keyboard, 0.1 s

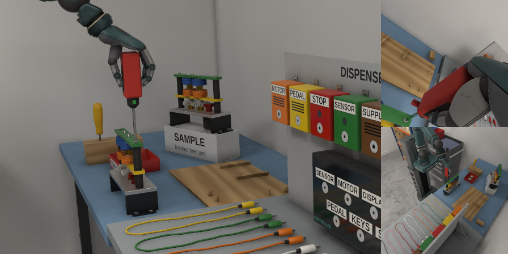R -151 174 1440, 0 100 4, 100 -1 9, 36, tips 13 22 124, 21 71 125, 4 74 125. Base. Camera 1320, -1 20 98, 100 6 0

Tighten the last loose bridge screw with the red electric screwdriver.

> x15
